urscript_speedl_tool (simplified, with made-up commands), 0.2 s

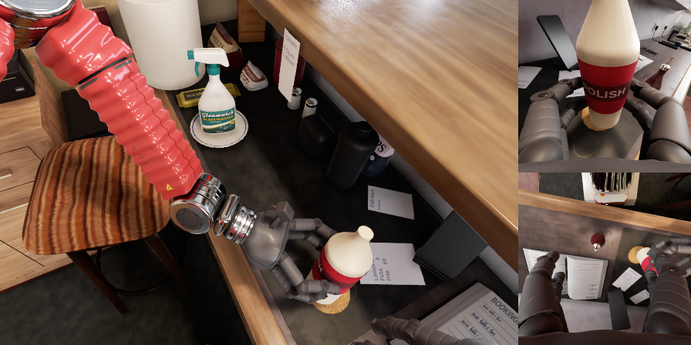R 178 349 -19, 0 100 0, -61 0 79, 126, tips 18 -74 147, 18 74 147, -18 74 147, -18 -74 147. L 135 476 153, 89 31 -32, -29 -14 -95, 57, tips 19 38 146, 18 -34 146, -18 -32 146, -18 36 146. Camera 584, 4 81 59, 100 -4 0

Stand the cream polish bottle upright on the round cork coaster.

right: speedl(in_tool([0.000, 0.000, 0.000, 0.00, 0.00, 0.00]), a=5)
right: rq_move(0)
right: set_thumb([0.000, 0.000, 0.000])
right: set_index([0.000, 0.000, 0.000])
right: set_middle([0.000, 0.000, 0.000])
right: set_ring([0.000, 0.000, 0.000])
left: speedl(in_tool([-0.005, 0.003, 0.047, -0.19, 0.14, 0.46]), a=5)
left: rq_move(170)
left: set_thumb([0.000, 0.000, 0.000])
left: set_index([0.000, 0.000, 0.000])
left: set_middle([0.000, 0.000, 0.000])
left: set_ring([0.000, 0.000, 0.000])
